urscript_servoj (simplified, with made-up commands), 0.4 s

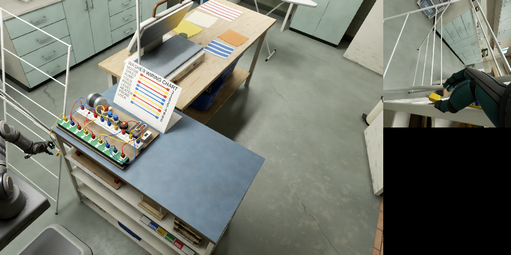R joints -53 70 -11 95 24 -25 -26, 452 299 690, 28 -22 -94, 69 72 3, 33, tips 13 17 105, 18 62 106, 3 62 105. Torso joints 574. Base. Camera -63 -866 2156, 62 29 -73, 53 -84 12
servoj([-0.9261, 1.2261, -0.1963, 1.6501, 0.4235, -0.4340, -0.4520])
rq_move(151)
set_thumb([0.013, 0.017, 0.105])
set_index([0.018, 0.062, 0.106])
set_middle([0.003, 0.062, 0.105])
set_torso([0.574])
set_base([0.000, 0.000, 0.0000])

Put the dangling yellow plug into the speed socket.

servoj([-0.8787, 1.3010, -0.1905, 1.5409, 0.4129, -0.3794, -0.4445])
rq_move(150)
set_base([0.000, 0.000, 0.0003])
